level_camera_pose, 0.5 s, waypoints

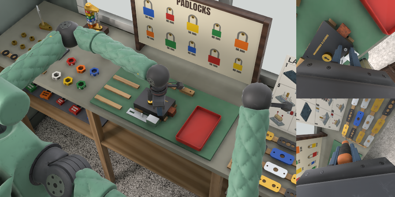R 311 1080 815, 24 90 36, 5 36 -93, 29. L -29 1299 1028, 0 100 0, -6 0 -100, 24. Camera 1361, -5 76 64, 100 6 0
R578770454524590536505536407029 L493825507500600500494500400024

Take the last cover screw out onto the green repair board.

R578770454524590536506536407001 L493825507500600500491500400000
